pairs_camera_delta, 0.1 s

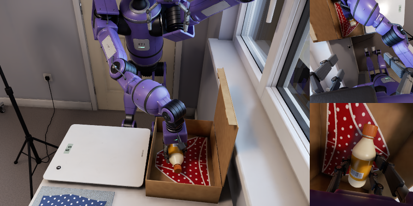R 88 211 1020, 8 74 67, -100 9 2, 58. L 50 -294 964, 0 87 50, -100 -3 5, 128. Camera 1585, 1 -81 -59

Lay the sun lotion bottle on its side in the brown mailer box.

R: position x=+0 y=+14 z=+9 rotation rx=+0.0 ry=+0.1 rz=+0.7 grip=+16 | L: position x=+0 y=+0 z=+0 rotation rx=+0.0 ry=+0.0 rz=+0.1
